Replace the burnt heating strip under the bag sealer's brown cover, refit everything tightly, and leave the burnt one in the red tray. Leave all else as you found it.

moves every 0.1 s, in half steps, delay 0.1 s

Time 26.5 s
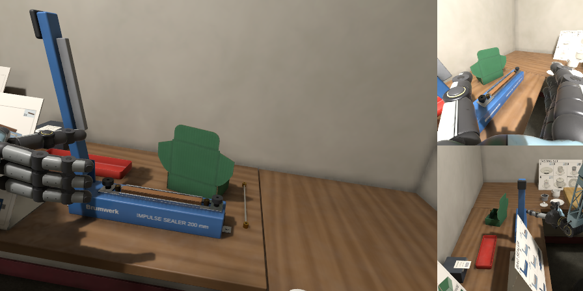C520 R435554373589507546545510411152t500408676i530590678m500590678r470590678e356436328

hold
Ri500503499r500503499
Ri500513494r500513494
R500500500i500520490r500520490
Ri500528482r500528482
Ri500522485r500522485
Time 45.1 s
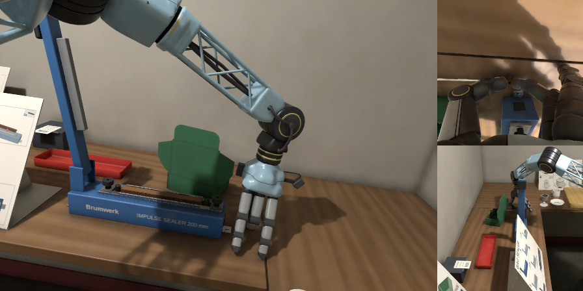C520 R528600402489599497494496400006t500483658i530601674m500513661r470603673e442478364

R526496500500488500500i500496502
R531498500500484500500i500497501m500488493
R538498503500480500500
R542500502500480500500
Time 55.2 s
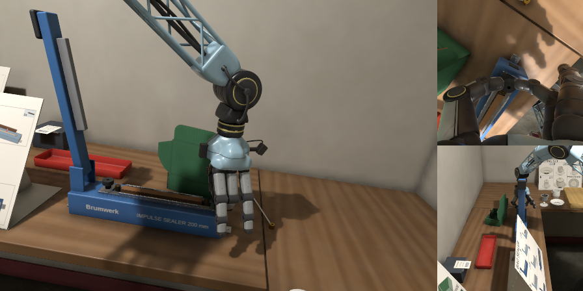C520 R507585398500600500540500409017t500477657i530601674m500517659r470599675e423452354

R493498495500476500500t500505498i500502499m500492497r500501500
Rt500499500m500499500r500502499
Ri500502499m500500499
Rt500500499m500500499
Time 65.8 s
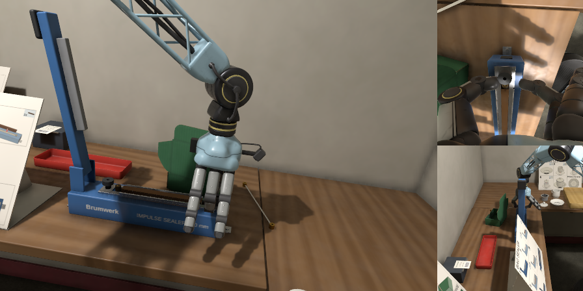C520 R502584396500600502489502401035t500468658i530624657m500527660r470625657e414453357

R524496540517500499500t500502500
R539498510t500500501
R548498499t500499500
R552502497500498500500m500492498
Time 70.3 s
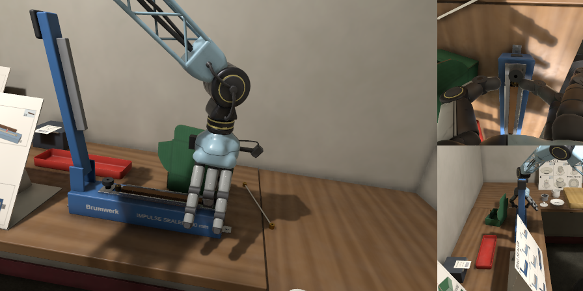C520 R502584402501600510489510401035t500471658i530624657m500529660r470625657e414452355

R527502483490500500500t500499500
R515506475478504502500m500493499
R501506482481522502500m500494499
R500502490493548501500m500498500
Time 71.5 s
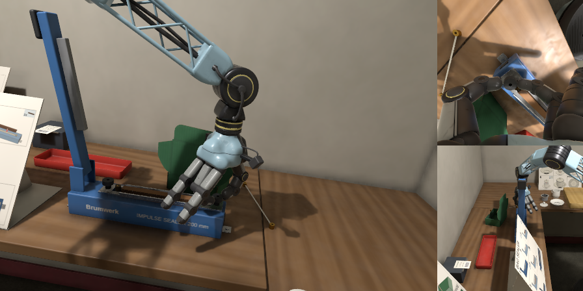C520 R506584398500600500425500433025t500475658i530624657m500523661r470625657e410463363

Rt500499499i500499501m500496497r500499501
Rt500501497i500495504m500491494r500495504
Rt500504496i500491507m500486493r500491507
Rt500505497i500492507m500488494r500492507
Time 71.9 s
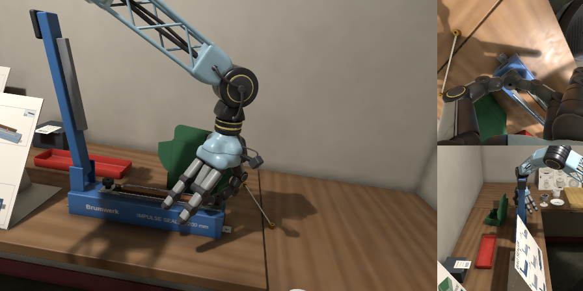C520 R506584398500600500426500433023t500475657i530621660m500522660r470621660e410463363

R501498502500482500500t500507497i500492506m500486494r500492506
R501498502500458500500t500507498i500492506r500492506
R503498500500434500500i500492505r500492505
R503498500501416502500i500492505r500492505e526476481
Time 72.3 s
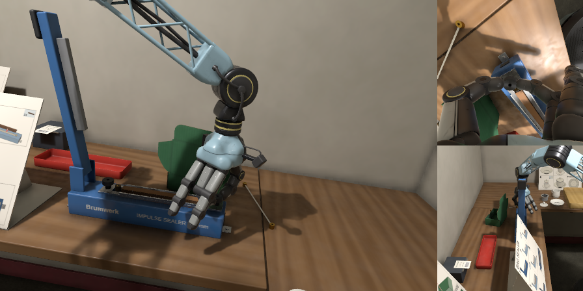C520 R506584398500600500440500420022t500476657i530611668m500521659r470612668e411461362

R501498502501406502500i500493504r500492505
R500498500500404500500i500492504r500492505
R502498499500406500500
R501498502500408500500i500494503
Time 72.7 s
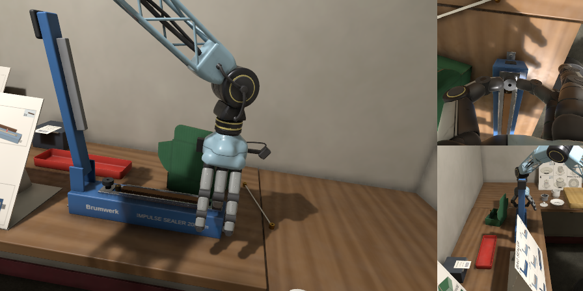C520 R506584398500600500503500400021t500476657i530602673m500521660r470602673e416456358

R501498502501416502500i500494503
R500496500501436502500
R500496500500458500500
R500494500500480500500
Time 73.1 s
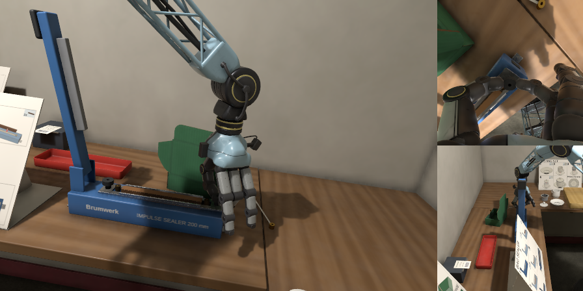C520 R506584398500600500554500416021t500476657i530596676m500520660r470600675e423450353

R500492500
hold
hold
Rt500509496i500499500m500485493
hold
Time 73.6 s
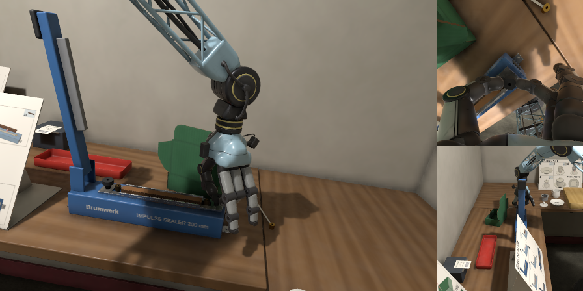C520 R506584398500600500559500419021t500476658i530594676m500520661r470600675e423449352

hold
R500500500
R500502500t500507497m500489495
R500502500t500502499m500496498
Rt500499500m500500501
Rm500501500
Rt500499500
Rt500499500m500501499
Rt500497500m500503500
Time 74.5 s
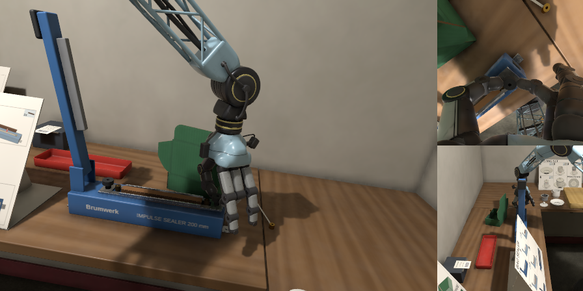C520 R506584398500600500559500419025t500474658i530594676m500522661r470600675e424450352

Rt500495500i500510495m500505499r500508495
Rt500495500i500517491r500514491
Rt500498500i500517491m500502499r500515491
R502500499500506500500t500501500i500516490r500514490
R500500500500536500500i500514489r500512491e483514514
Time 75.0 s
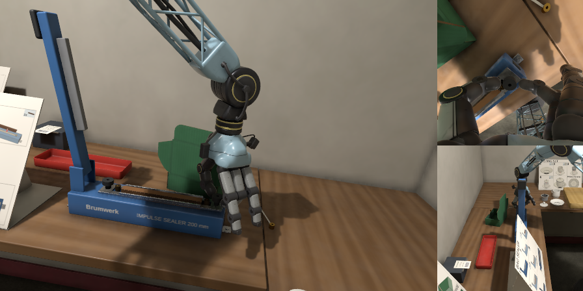C520 R506584398500600500559500419034t500470658i530609669m500527660r470611668e424450352

R500500500500568500500i500511491r500509492
R497500500500588500500i500508494
R499500498499594498500r500503497
R500500500499596498500
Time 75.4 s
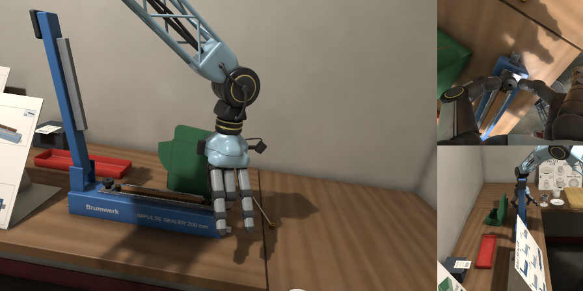C520 R506584398500600500521500402032t500472658i530623658m500527660r470623658e419453356

R498500501500594500500m500499500
R500500500500592500500e472534525
R502500499498584501500
R498502501498572501500t500501500m500499500
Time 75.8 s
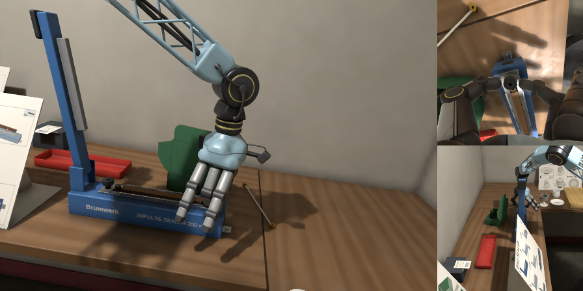C520 R506584398500600501453500412031t500472658i530624657m500526660r470625657e413459361

R502500499499546498500t500505500m500495500
Rt500508500m500492500
Rt500510500m500495500
Rt500499499m500499499
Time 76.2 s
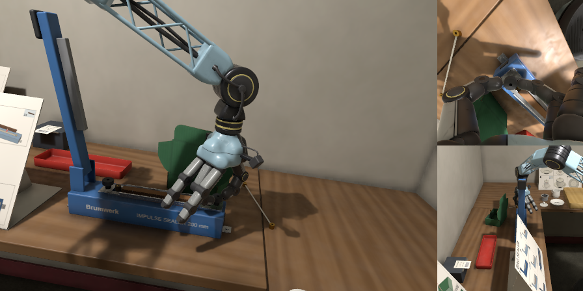C520 R506584398500600500425500434025t500475658i530624657m500523660r470625657e410463363

Rt500500498i500496503m500494496r500496504
Rt500502496i500493506m500488493r500493506
Rt500505496i500493506m500487493r500493506
R500500500501498502500i500492506m500488495r500492506
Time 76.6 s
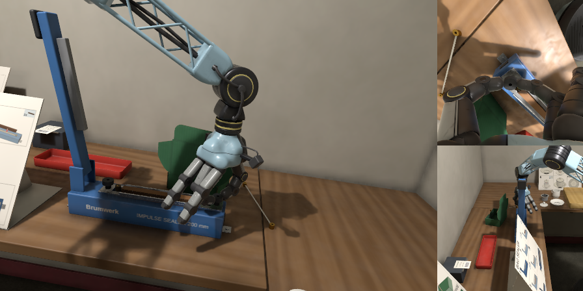C520 R506584398500600500426500433023t500476657i530621660m500522659r470622659e410463363

R501498502501480502500t500507498i500492506m500487495r500492506
R501498502500456500500t500507498i500492506r500492506
R501498502500432500500i500492505r500492505e516480487
R502498499500414500500i500492505r500492505
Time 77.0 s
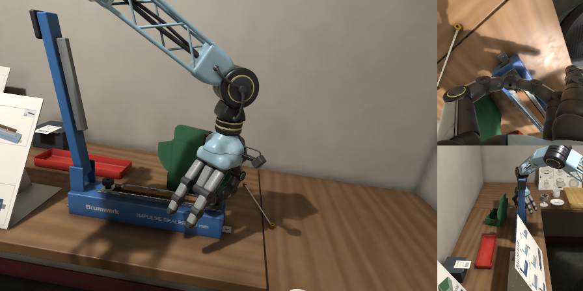C520 R506584398500600500437500423021t500477657i530612667m500521659r470612667e411461362

R502498499501406502500i500493504r500492505
R500498500501406502500i500492504r500492505
R503500500500408500500r500493504
R501498502500408500500i500494503e528476477
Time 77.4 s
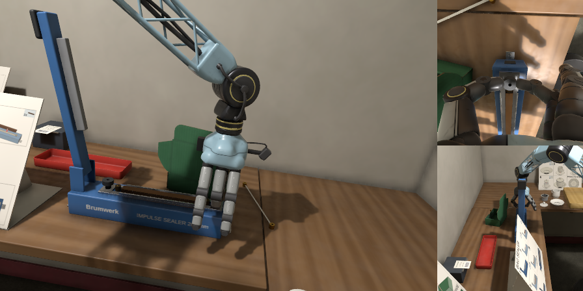C520 R506584398500600500496500400021t500477657i530603672m500521659r470603673e417455358

R501498502501416502500i500494503
R503498500501438502500
R502496499500462500500r500498501
R502494499500482500500
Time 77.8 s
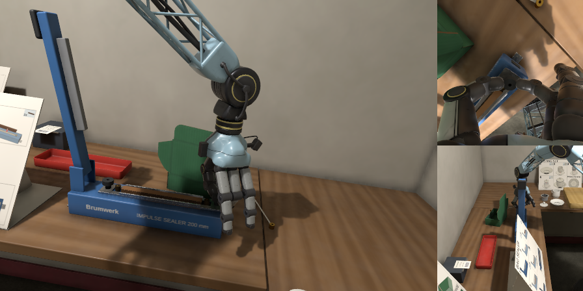C520 R506584398500600500552500415021t500477657i530596676m500520660r470599675e422451353

R501492502
hold
hold
Rt500509496m500486493r500499500
hold
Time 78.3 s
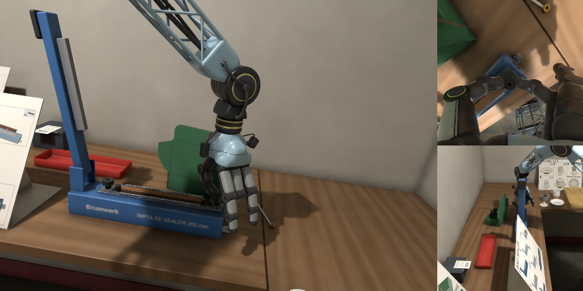C520 R506584398500600499559500419021t500476658i530595676m500520660r470596676e423450352

hold
R502498499r500498500
R502502499t500507497m500489495r500499500
Rt500502499m500496499
Rt500499500m500501500r500502500
hold
Rt500499500m500501500
Rt500499500m500501500
Rt500497500m500503500r500499500
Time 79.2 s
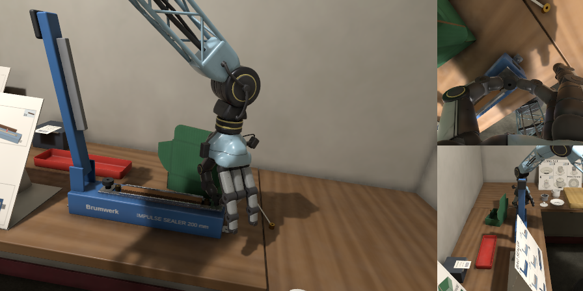C520 R506584398500600499559500419025t500474658i530595677m500522661r470597676e423450352

Rt500495500m500504500
hold
Rt500498500i500505497r500506497
R500500500500506500500t500501500i500517491r500516491
R500500500500536500500t500501500i500520488r500519489
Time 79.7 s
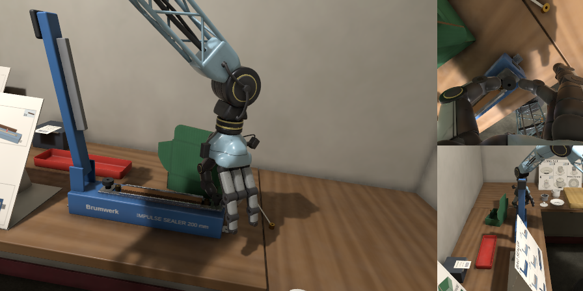C520 R506584398500600499559500419032t500470658i530595676m500526661r470597676e423450352

R498500501500570500500t500501500i500516490m500500499r500518488e471520521
R498500501500588500500i500514490r500514489
R500500500499594498500i500511492r500510492
R502500499499594498500i500508494
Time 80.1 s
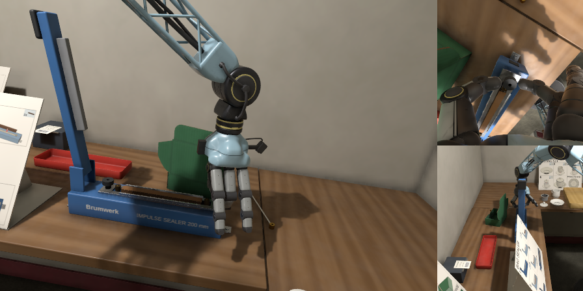C520 R506584398500600500520500402031t500471658i530616664m500526660r470618663e419453356

R497502500500594500500r500503497
R498502501500592500500i500502498r500501499e469534525
R502500499499584498500
R500500500499572498500t500502500m500499500
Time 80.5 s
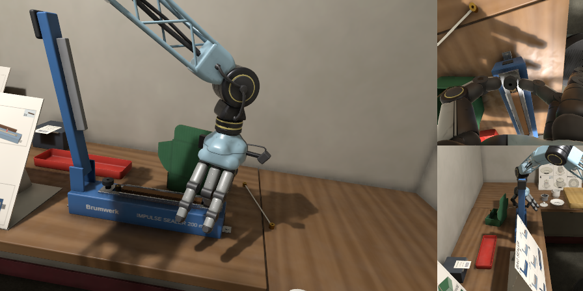C520 R506584398500600500453500412031t500471658i530623659m500526660r470624658e413460361

R499500498500546500500t500505500m500495500
R500500500t500508500m500492500
R502500499500502500500t500510500m500495500
Rt500503500m500501500
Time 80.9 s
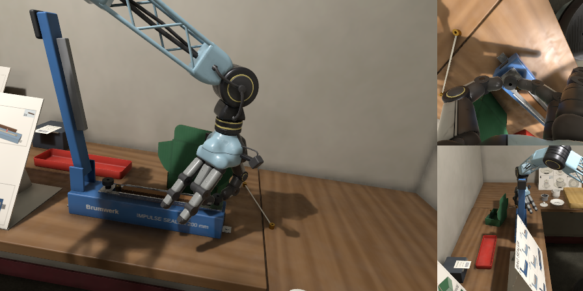C520 R506584398500600500425500433024t500475658i530622659m500523660r470625657e409463363

Rt500499498i500502498m500495497r500498501
Rt500502497i500498502m500489495r500493506
Rt500505496i500494505m500484493r500493506
R500500500500498500500i500491507m500486494r500492506
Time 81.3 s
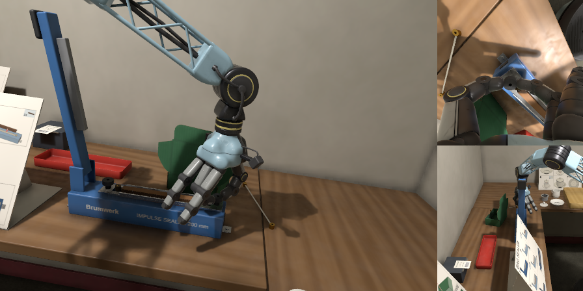C520 R506584398500600500426500433022t500476657i530621661m500521660r470621660e410463363

R501498502500480500500t500507497i500491507m500486494r500492506
R501498502500456500500i500494504r500492506
R503498500500432500500i500497502r500492505
R500498500501414502500r500492505e525474483
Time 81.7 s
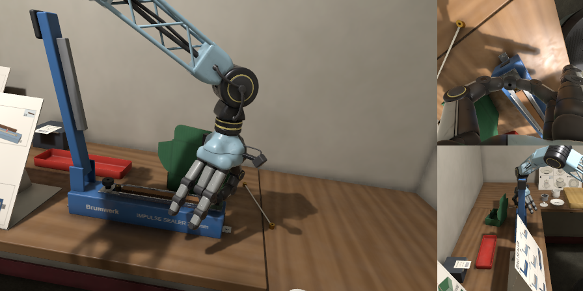C520 R506584398500600500441500419021t500477657i530609669m500520659r470612667e411462362

R501500502501406502500i500496502r500492505
R501500502500406500500r500492505
R502498499500406500500i500496502r500492504
R500498500501408502500i500495503r500493503
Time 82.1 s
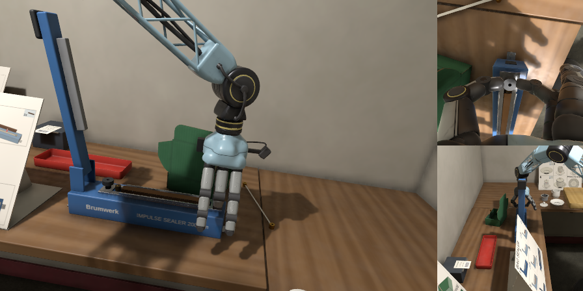C520 R506584398500600500505500400020t500477657i530605671m500520659r470602673e416456358

R503498500501418502500i500494503r500495502
R501498502500438500500r500496502
R500496500500460500500
R500494500i500497501
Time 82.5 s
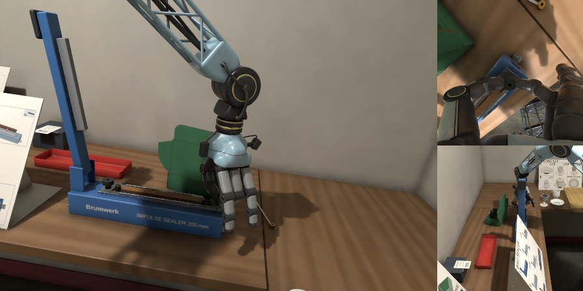C520 R506584398500600499555499417020t500477657i530599675m500520660r470595676e422451353

R500494500
Ri500497501
R499500498500500500500
hold
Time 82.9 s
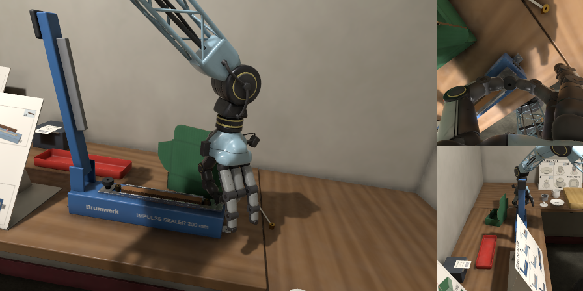C520 R506583398500600500559500419020t500477657i530596676m500520660r470594676e423450352

R500500500
hold
hold
hold
R503488500
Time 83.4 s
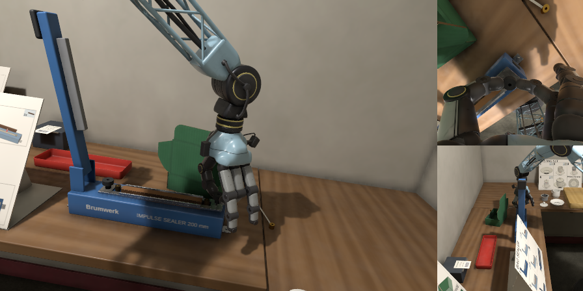C520 R506583398500600500559500419020t500477657i530595676m500520660r470594676e423450352

R508478501
R528480500497502497500
R551490500493504495500
R575498501489506493500e524548530
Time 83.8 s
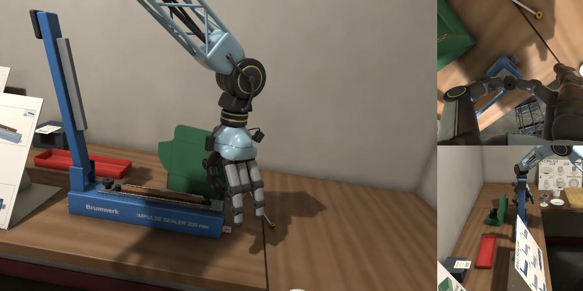C520 R510580398501600498558498418020t500477657i530595676m500520660r470594676e424449352

R589502502488508492500
R585516503489506493500
R571530502491506495500
R546548499493504495500
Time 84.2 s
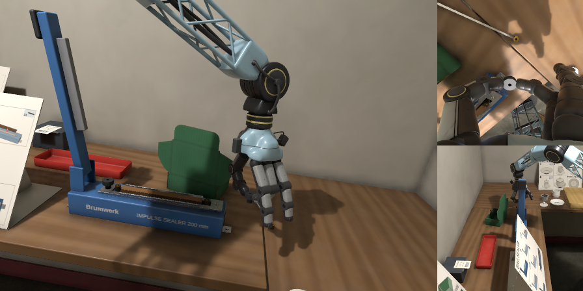C520 R528581398505599490554489416020t500477657i530595676m500520660r470594677e431460358

R521558501
R507560499
R502554499
R500542500
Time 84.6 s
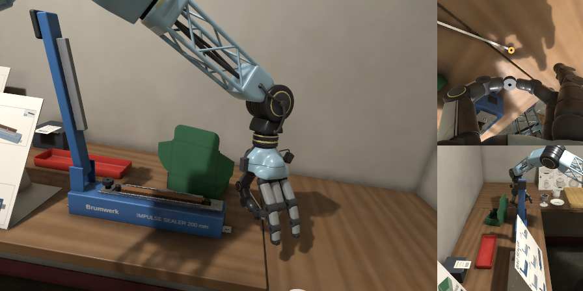C520 R532593398507599488552486416020t500477657i530595676m500520660r470594677e436470362

R498528501
R500520500
R499516498
R499514498
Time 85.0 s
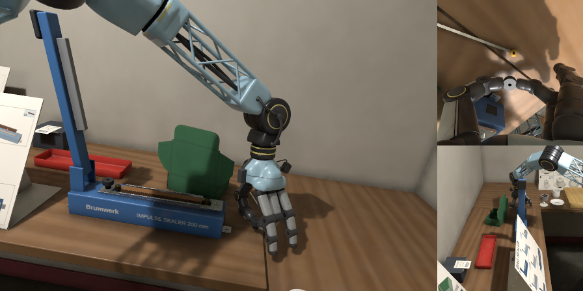C520 R532599398507599488552486416020t500477657i530595676m500520660r470594677e437473364

R500512500
hold
hold
hold
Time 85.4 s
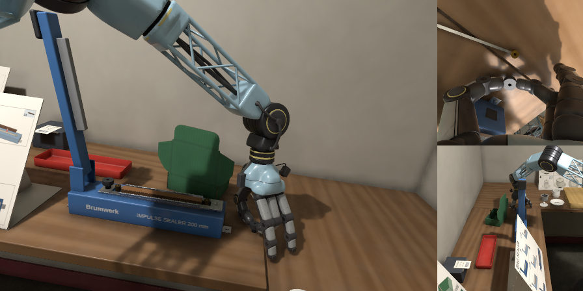C520 R532601398507599488552486416020t500477657i530595676m500520660r470594677e438475364

hold
Rt500505498i500499500m500490496
Rt500502499i500499500m500496499
Rt500499500i500501500m500499500
Ri500501500m500500499
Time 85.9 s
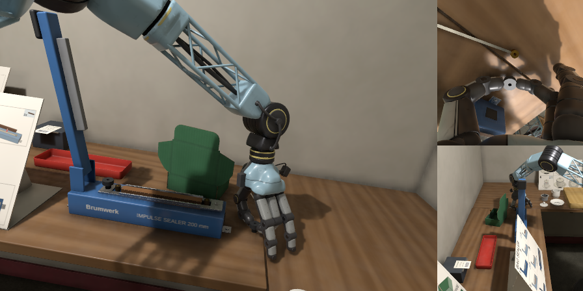C520 R532601398507599488552486416021t500476657i530594676m500521660r470594677e438475364

Rt500499500m500501499
Rt500499500
Rt500497500m500503500
Rt500493500i500509495m500507500r500510495
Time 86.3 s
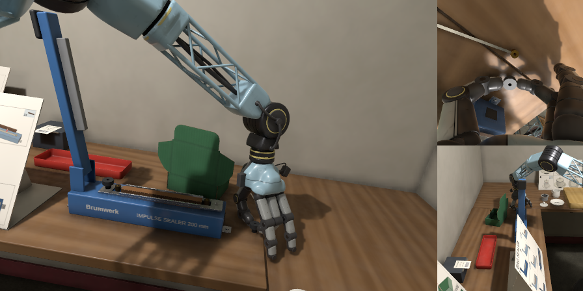C520 R532601398507599488552486416025t500475658i530596676m500522660r470594677e438474364

Ri500517491m500507500r500517491
Rt500496500i500520488m500504500r500517491
Rt500499500i500518488r500516489
Ri500513490r500514489
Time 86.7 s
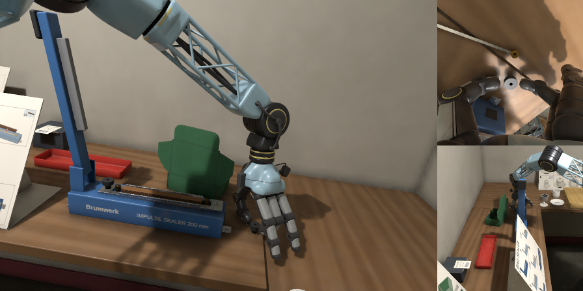C520 R532601398507599488552486416037t500469657i530610668m500529660r470609669e438474364

R500498500i500509493r500512491
R500486500i500505496
R500468500r500504497
R500444500
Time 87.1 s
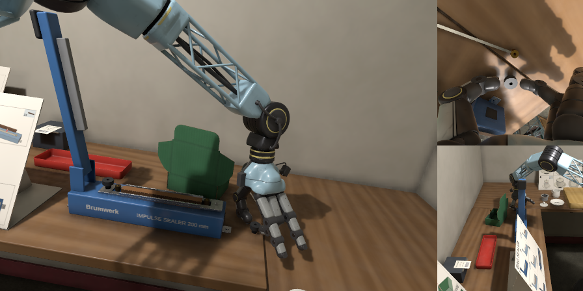C520 R532600399507599488552486416037t500469657i530624658m500529660r470623658e438474364

R497424500e481464487
R487408500501502502500i500501499
R468406502500506503500
R441430504501514507500
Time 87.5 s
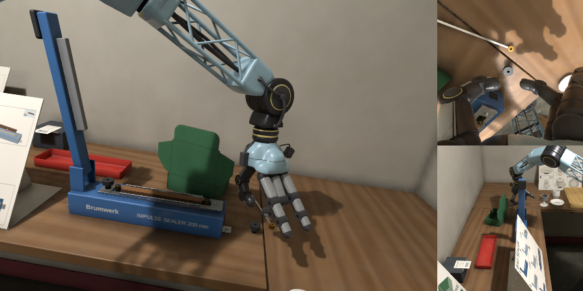C520 R531586399507599489552487416037t500469657i530624658m500529660r470625657e434466361

R413462506500520510500i500502498
R395486507500522513500
R388496508500524513500
R388500508500524513500e444478494
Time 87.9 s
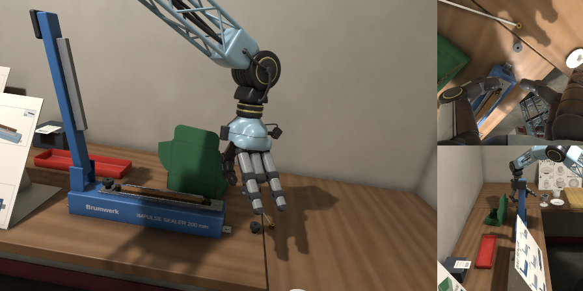C520 R515575400500599490542490410037t500469657i530623659m500529660r470625657e424457357

R390500507502524512500e444478491
R390500507502522512500e449476487
R391500506501522514500e452474485
R391502506501524514500
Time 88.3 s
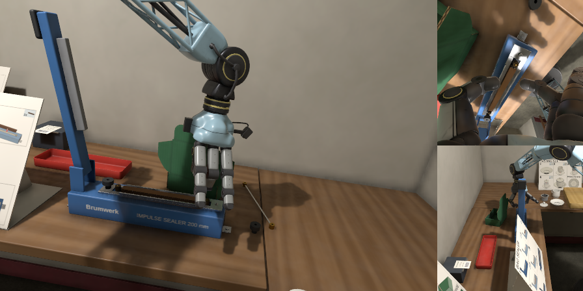C520 R492575401491599492526495404037t500469657i530623659m500529660r470625657e412451355

R390500507503524513500
R389500505502524512500
R390498507502522512500
R393500507500522513500
